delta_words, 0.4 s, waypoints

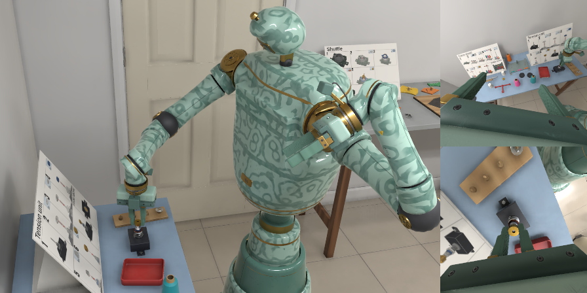R -208 985 1213, 0 100 0, 100 0 -6, 21. L 175 535 892, -80 58 -17, 7 36 93, 110. Base. Camera 1075, 2 50 86, 100 -5 0

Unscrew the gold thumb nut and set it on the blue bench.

R right 1 down 1 near 1 ccw 51 close 5 L right 0 tipaway 0 B500501500
